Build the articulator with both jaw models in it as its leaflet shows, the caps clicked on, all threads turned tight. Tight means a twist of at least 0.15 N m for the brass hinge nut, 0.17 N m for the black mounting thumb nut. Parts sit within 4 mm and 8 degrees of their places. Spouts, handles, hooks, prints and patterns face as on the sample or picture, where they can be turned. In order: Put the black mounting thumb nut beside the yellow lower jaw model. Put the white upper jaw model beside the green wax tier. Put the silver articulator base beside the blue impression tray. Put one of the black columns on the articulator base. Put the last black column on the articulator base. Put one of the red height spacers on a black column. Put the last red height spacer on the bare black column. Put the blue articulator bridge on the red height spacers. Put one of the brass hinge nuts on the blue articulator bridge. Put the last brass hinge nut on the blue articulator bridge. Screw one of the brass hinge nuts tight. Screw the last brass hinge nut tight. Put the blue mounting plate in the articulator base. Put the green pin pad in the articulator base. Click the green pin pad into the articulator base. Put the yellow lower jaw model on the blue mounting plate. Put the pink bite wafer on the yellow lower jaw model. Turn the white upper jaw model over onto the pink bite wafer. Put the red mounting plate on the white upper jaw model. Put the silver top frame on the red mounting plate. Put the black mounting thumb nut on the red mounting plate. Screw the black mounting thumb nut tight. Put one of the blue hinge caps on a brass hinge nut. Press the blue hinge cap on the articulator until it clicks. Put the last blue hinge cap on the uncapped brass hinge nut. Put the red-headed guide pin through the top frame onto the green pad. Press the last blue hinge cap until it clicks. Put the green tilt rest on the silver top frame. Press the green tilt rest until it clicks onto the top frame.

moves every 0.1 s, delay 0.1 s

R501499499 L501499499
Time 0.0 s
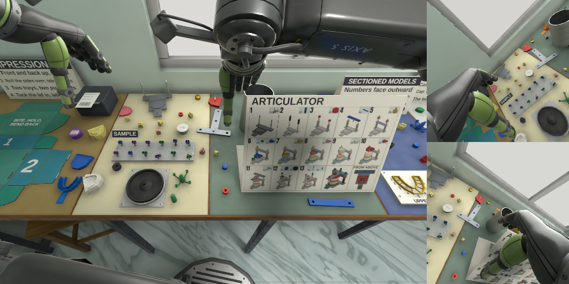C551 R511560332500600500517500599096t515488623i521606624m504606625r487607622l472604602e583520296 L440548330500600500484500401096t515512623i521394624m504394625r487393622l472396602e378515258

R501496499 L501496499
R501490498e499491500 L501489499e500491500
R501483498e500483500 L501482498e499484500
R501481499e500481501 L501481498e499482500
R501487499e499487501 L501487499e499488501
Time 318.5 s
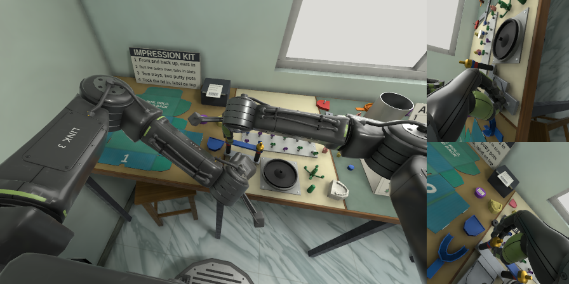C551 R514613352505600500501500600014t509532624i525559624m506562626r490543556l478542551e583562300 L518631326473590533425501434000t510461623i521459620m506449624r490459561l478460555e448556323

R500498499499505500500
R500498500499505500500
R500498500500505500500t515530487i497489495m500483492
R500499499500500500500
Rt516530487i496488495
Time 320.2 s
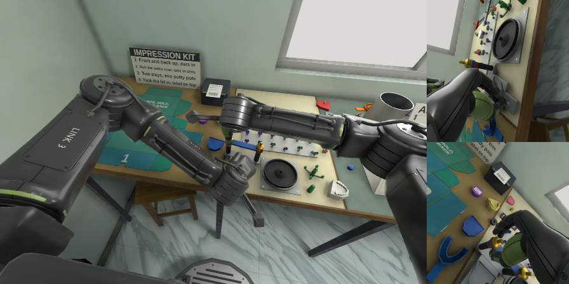C551 R514613352504600500506500600031t513524624i523570625m507570625r490542559l478541553e582562301 L518631326473590533425501434000t510461623i522458620m506449623r490459561l478460555e448556323

Rr500499503
Rr500500502l500500502
hold
Rr500500502
R500496500r500500502l500500502
R500491500
R503483500r500499501l501500501
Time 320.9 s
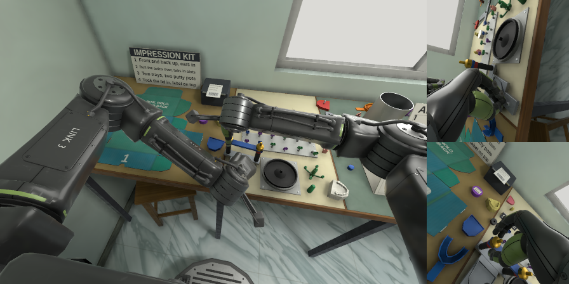C551 R514612352504600500506500600030t515524624i523569625m507570625r490541565l478539558e582562301 L518631326473590533425501434000t510461623i522458620m506449623r490459561l478460555e448556323

R507477501t500497500i501504500m500503500r500499501l501500501 L497509497
R518476503500501500500 L497501497
R530479505500502500500 L496491497
R540481507500503501500e529488488 L496480501500499500500i504489505
R546483507500503501500e531490485 L493471504500496498500i501496502
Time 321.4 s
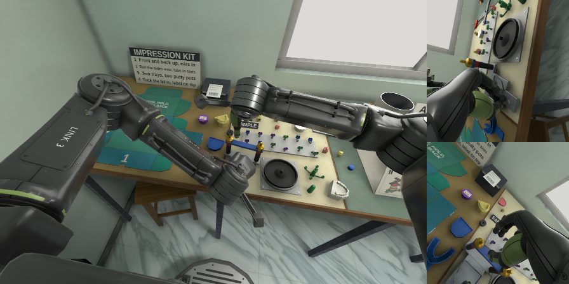C551 R524601354504600500509500600036t515522624i524572625m507572625r490540566l479539560e592555297 L517628325472591532425500434000t511460622i526447625m506448625r490459561l478460555e447553323

R549485507500503500500e532493482 L486466509499492497500t500505501i500495501m500494501r500500501l500500501
R549486507500503500500e530493481 L478465515498489495500t499523503i502481502m500479502r500500502l501501502
R548485508500504500500e526492482 L473463519497487494500t500537502i501469501m500467501r500501505l500501504
R548485509500504500500e523495482 L470463521497486494500t501533500i498470499m500474500l500501504
R548485509501503500500e521495482 L469463522498485494500t502520499i497481498m500481499
